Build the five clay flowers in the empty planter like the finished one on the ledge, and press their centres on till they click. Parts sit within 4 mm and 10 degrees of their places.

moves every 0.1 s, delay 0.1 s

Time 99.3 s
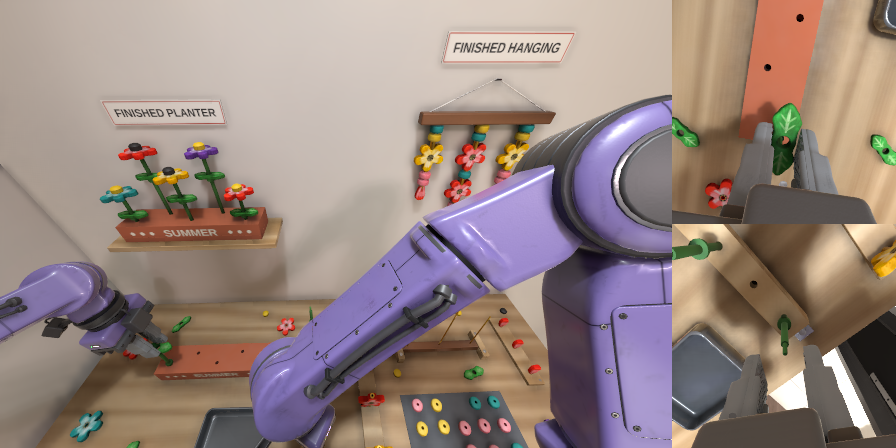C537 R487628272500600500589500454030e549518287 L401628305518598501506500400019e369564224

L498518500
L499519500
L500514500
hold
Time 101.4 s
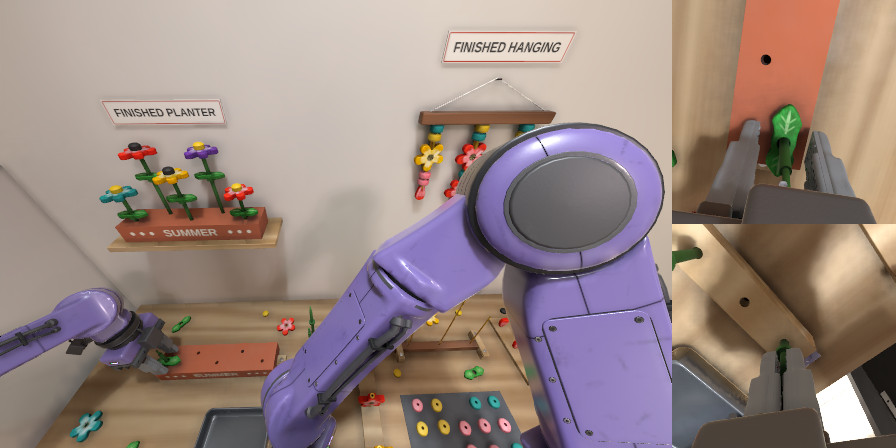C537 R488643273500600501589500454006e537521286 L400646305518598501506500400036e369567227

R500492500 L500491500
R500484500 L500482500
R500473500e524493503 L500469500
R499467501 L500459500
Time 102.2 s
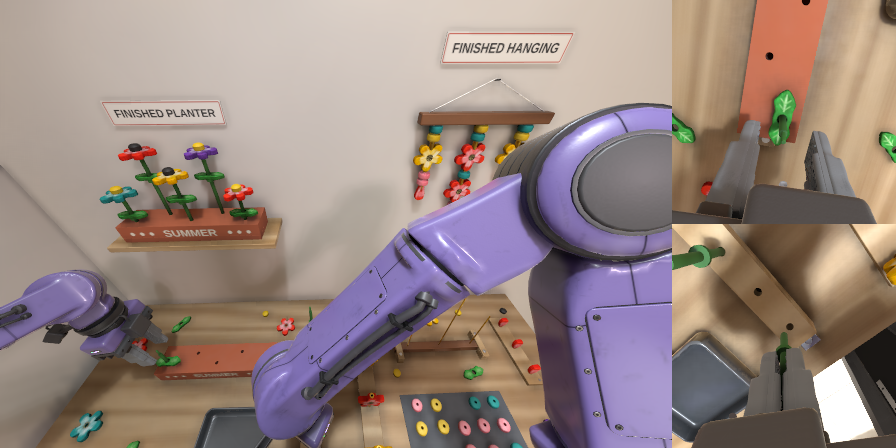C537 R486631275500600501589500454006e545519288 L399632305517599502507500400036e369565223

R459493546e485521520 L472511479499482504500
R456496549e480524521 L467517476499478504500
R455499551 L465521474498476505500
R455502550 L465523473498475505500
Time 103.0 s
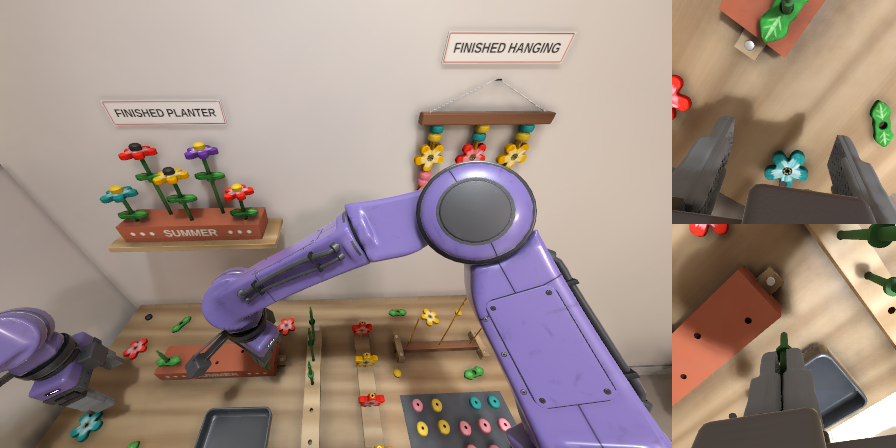C537 R460629303501600500589499454006e533533298 L380640290507600504550500414072e369583204

R489508513 L470524475497477504500
R495504506 L473523477497480504500
L480519482498484503500
L486515487498488502500
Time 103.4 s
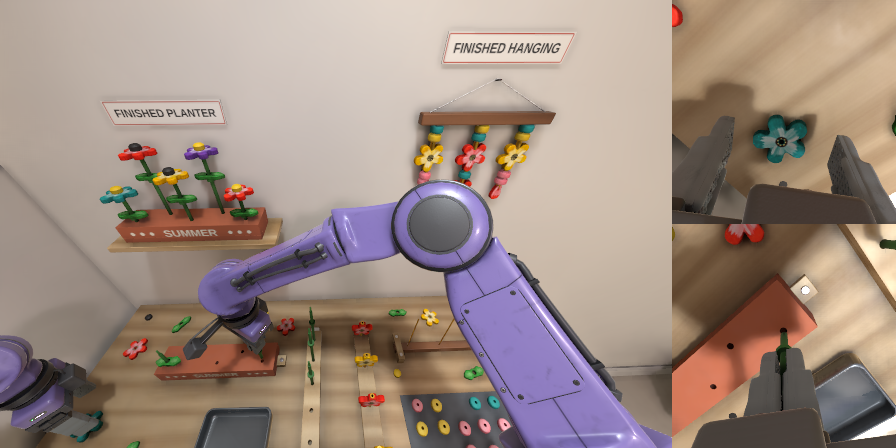C537 R455632309500600500589500454006e529538300 L370648282502600502571500430072e372590197

hold
L497504497
hold
hold
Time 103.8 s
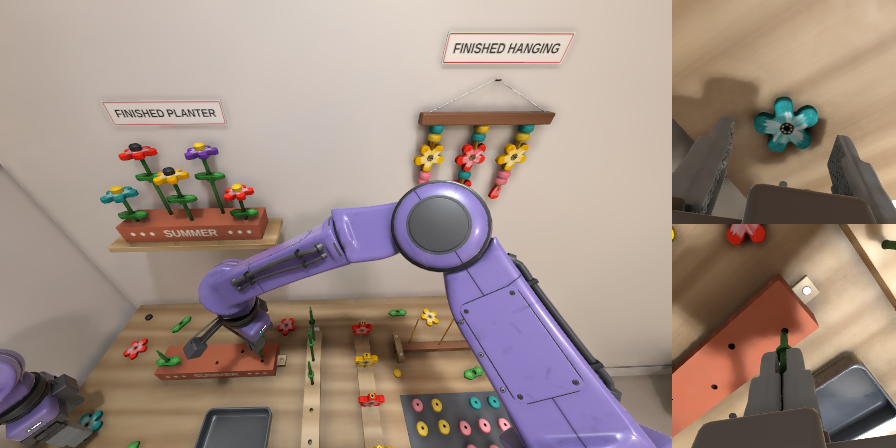C537 R455632309500600500589500454006e529538300 L366652278500600500578500437072e373592195

hold
R500502499
R499504498501500500500
R499506497
R499507497
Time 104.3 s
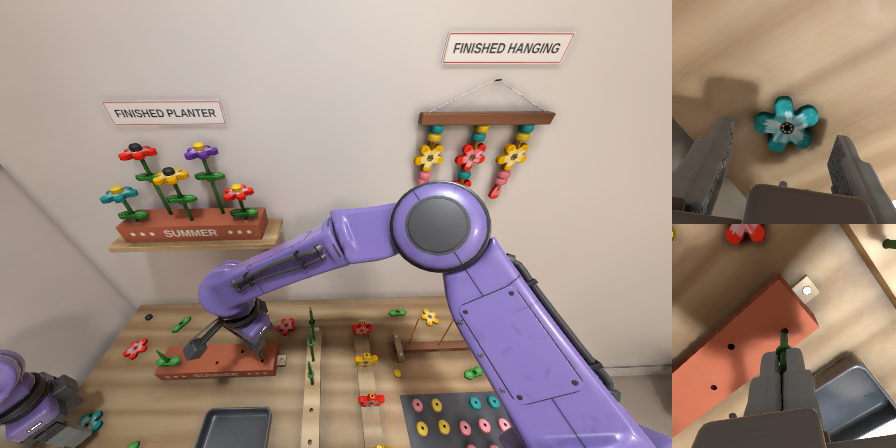C537 R455633309500600500589500454006e529539300 L366652278500600500578500437072e373592195

R500506498
R500506499
R501508500
R500510500
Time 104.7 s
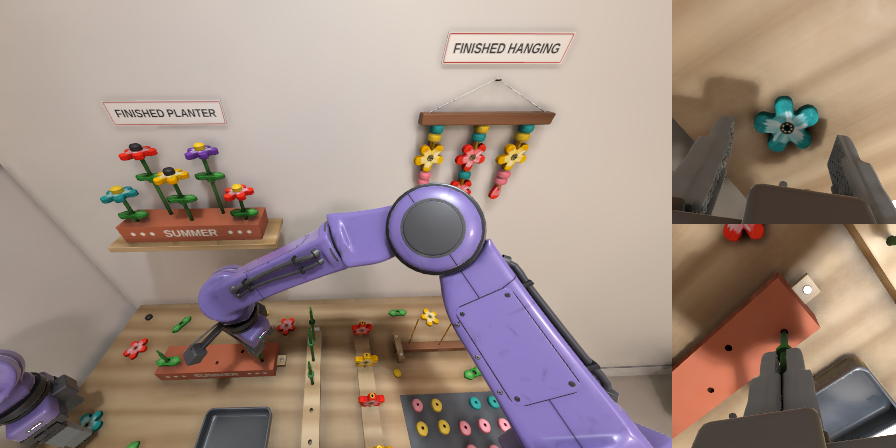C537 R455635308500600501589500454006e528539300 L366652278500600500578500437072e373592195

R500508500
hold
hold
hold
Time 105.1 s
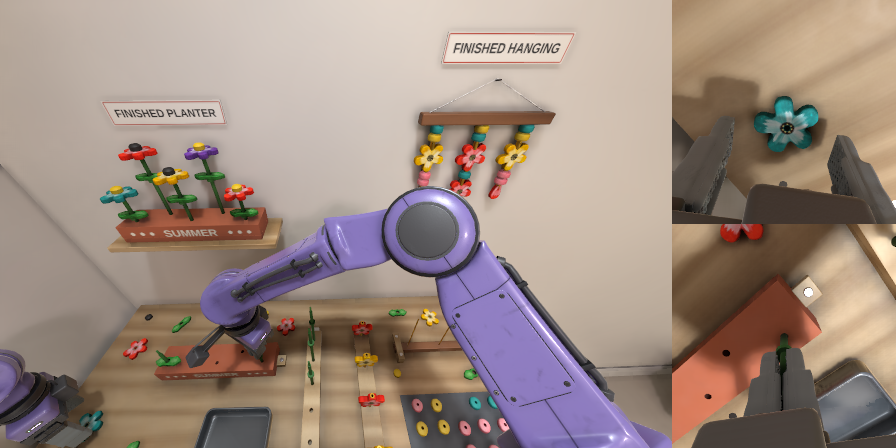C537 R455637308500600501589500454006e527540300 L366652278500600500578500437072e373592195

R500506500 L500506500
R500511500 L500512500
R500515500 L500517500
R500514500 L501519500
R500510500 L501516500
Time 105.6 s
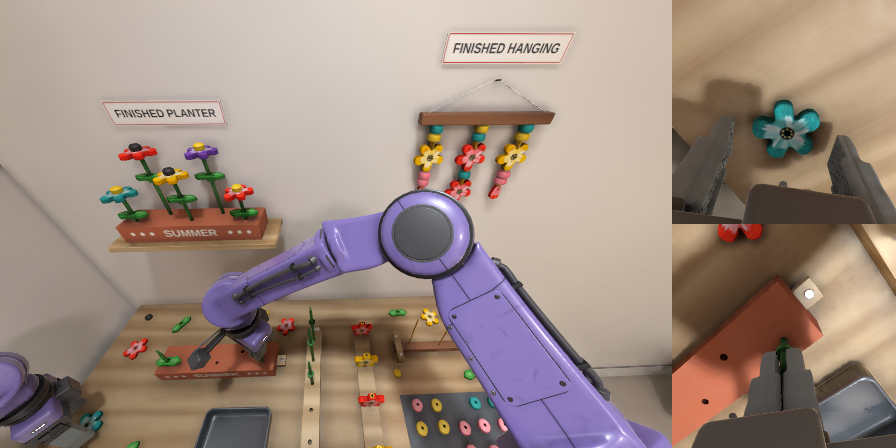C537 R455640308500600501589500454006e526541300 L366655278500600500578500437072e373592195

R500506500 L501511500
R500503500
L500502500
hold
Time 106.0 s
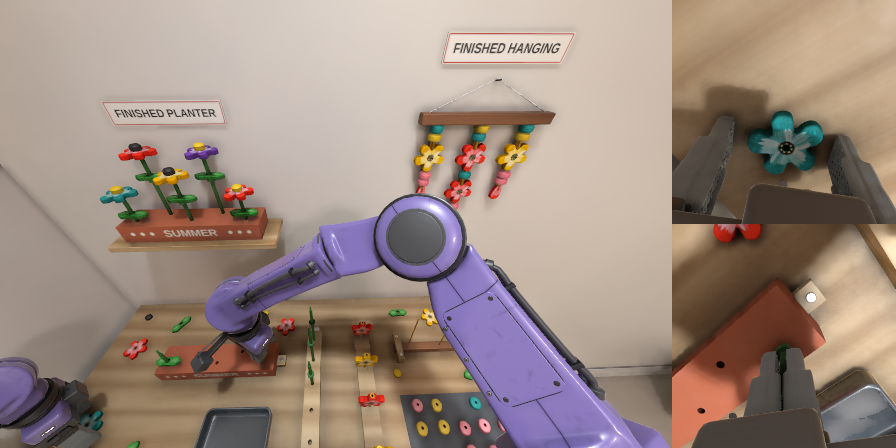C537 R455643308500600501589500454006e525542301 L367660278500600500578500437072e373592196

R500500500500500499520 L500500500500500500460
L500500500500500500460
L500500500500500500460
L500500500500500500490
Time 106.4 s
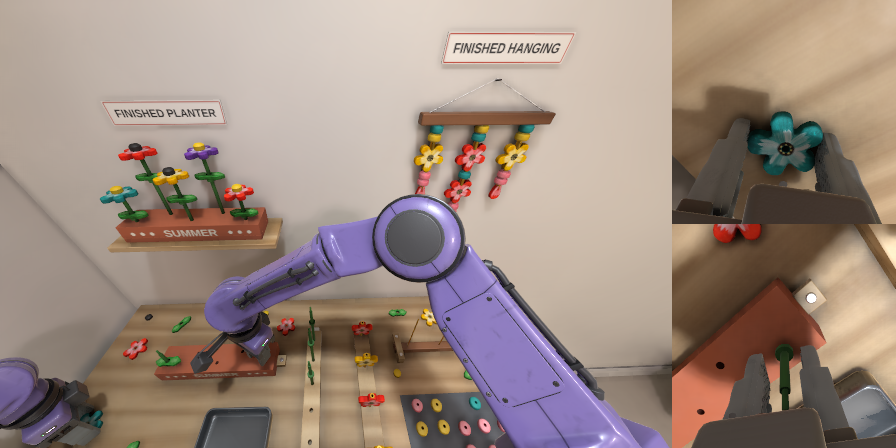C537 R454643308501600501589500454026e525543300 L366660278500600500578500437051e373592196

R501498500 L500499500500500500490
R501491500 L500492500500500500490
R500481500e508493500 L501484501500499500500
R500467500500499501500e513487498 L504471504500497500500
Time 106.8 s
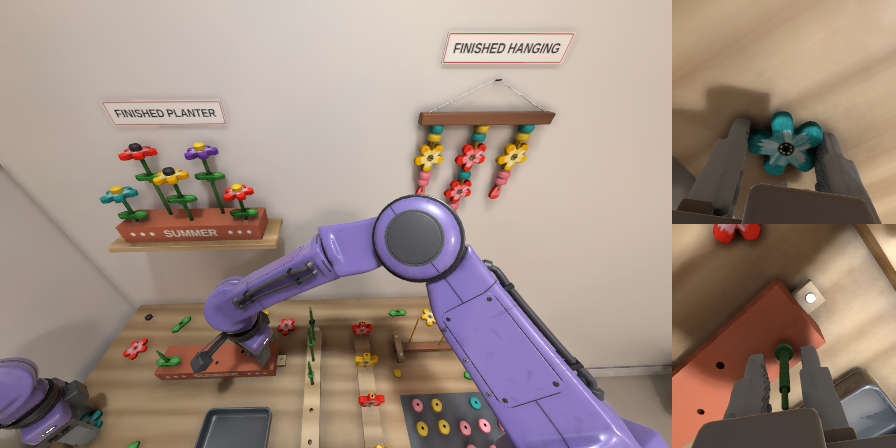C537 R455642308501600501589500454026e525542300 L366659278500600500578500437051e373592195

R502456499500497501500e517483497 L508462508499495500500
R509453496499491500500e524480498 L516454516500492500500
R518456492497485500516 L524452524500491500500
R530464487496479500500 L533453529500490500500
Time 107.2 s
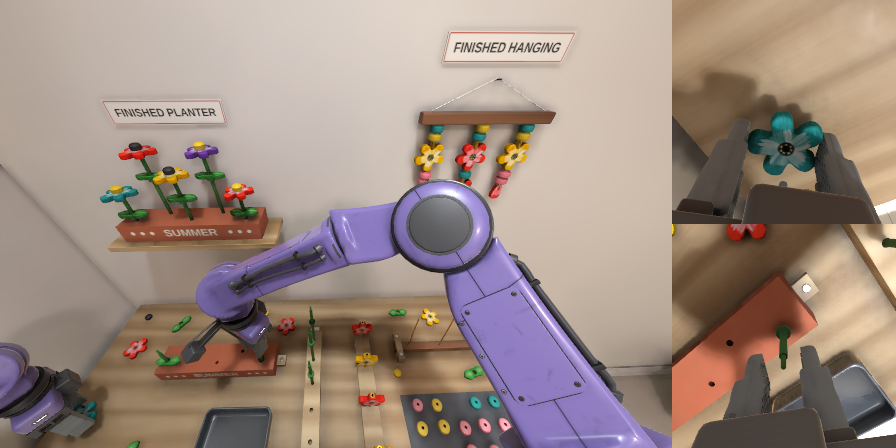C537 R455630308500600501590500457026e530537300 L368649281500600500581500441051e372590197

R539470485496476500500 L540457532500490499500
R547477483495475499500e549489507 L546461532500489499500
R551482483495474499500e551494507 L549465533500489499500
R554486485495474498500e552498508 L549473537500489499500
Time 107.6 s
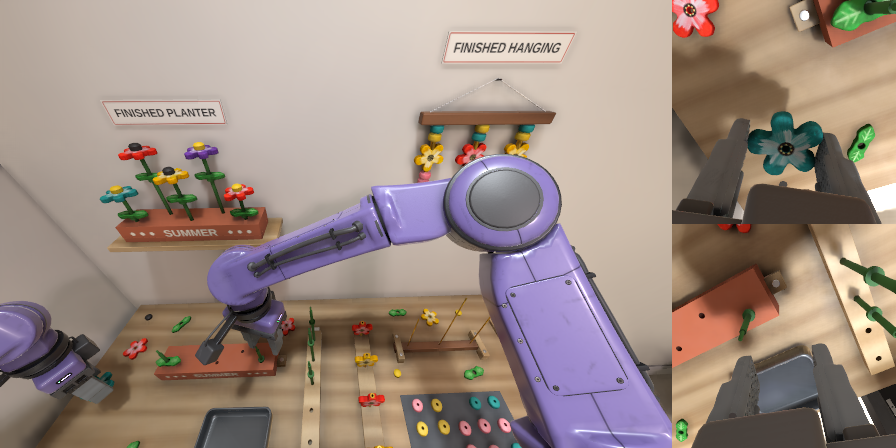C537 R466619304500600497598499480042e543532301 L380634290500600500587500451051e368579207

R555490488496474498500e552501506 L548480541500489499500
R556492491496474498500e552504505 L542489542500490500500
R557494495496474497500e552508503 L535495540500492500500
R558496500496474497500e552511502 L526501532501494500500
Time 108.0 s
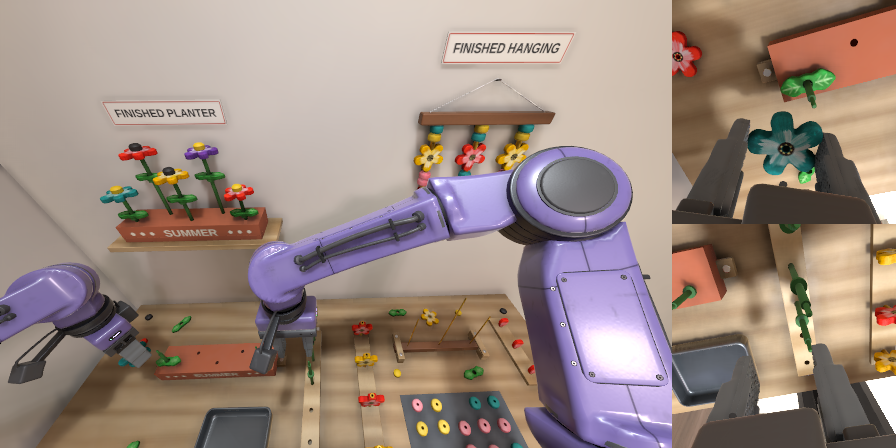C537 R483615300503600493600498508042e560531303 L394627303500600499592500462051e369564224

R557498504496474496500e551514500 L518505523501495500500
R556500510496474496500e549516499 L510506513
R555503514496474496500e546518498
R554506520496474496500e543520497
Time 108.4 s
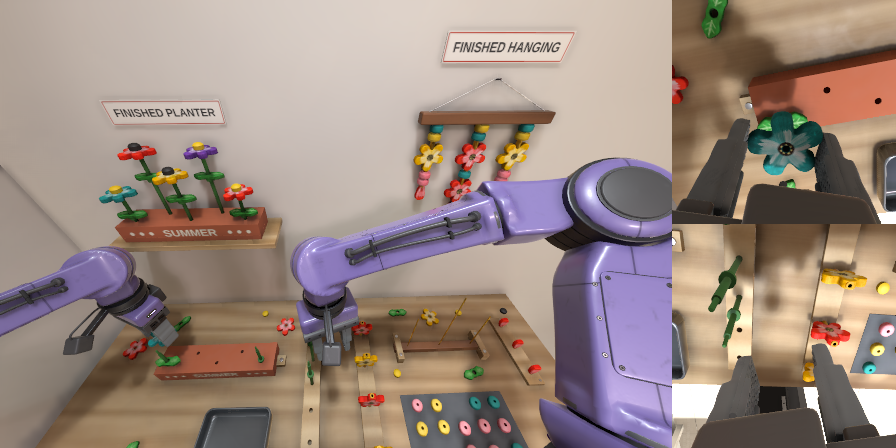C537 R501614301508599491593496536042e576535304 L401627312500600500595500468051e372558234

R552508524497474496500e539522497
R549511528497474495500e534523497
R547514532498474495500e530524498
R543517535498474495500e525525499
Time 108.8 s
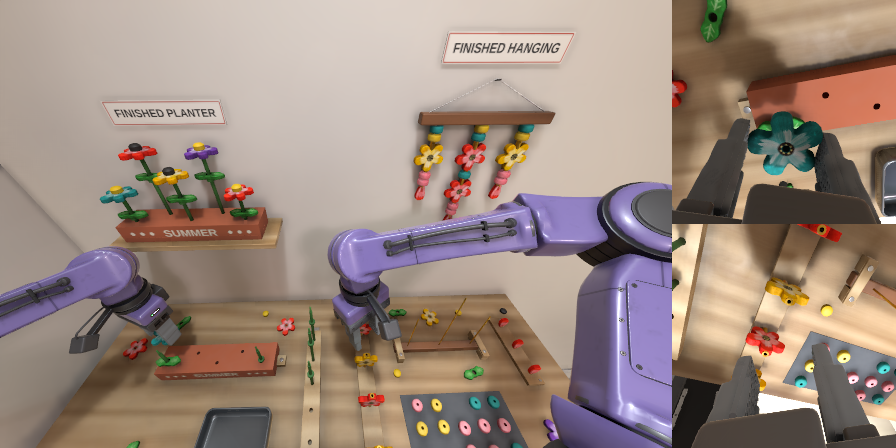C537 R517616308514599491579494561042e590542303 L402628312500600500595500468051e372558235

R541519538498474495500e521525500
R538522539499474495500e517525501
R535524541499474495500e514525502
R532527541500474495500e511525503
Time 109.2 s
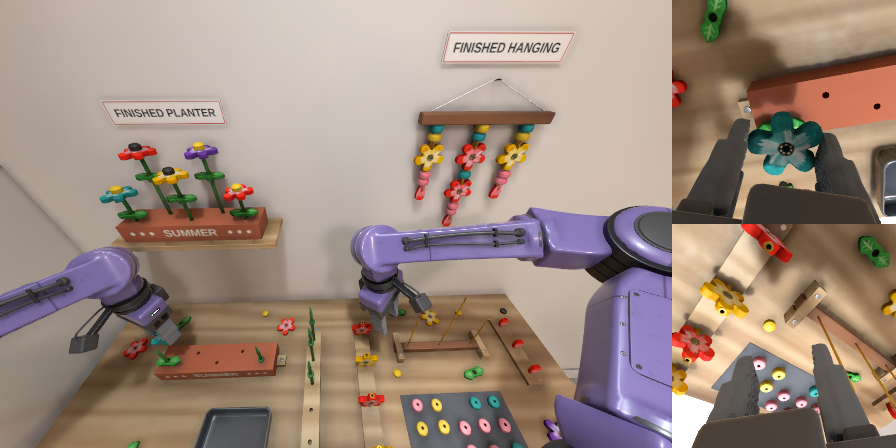C537 R530621320521598494558493581042e598550303 L402628312500600500595500468051e372558235

R530529542500474495500e508525504
R528532541500474495500e508526504
R525535540500474495500e505526505
R522539537501474495500e504526505
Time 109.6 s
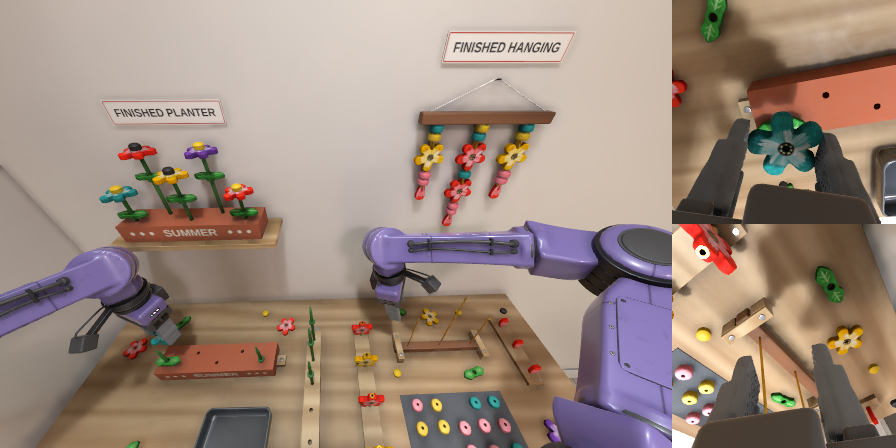C537 R539630333527596500532491594042e601558304 L402628312500600500595500468051e373557235

R519541533502475495500e502526505
R514540526502477496500e500523505
R510537519502480496500e500522504
R506530512501485497500
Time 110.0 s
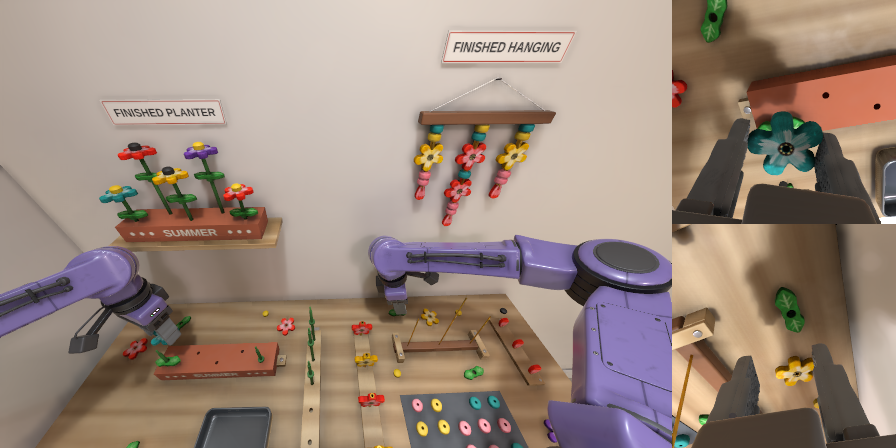C537 R546642344531595509505489599042e602566306 L402628312500600500595500468051e372557235

R503522506501489498500
hold
hold
R500502500
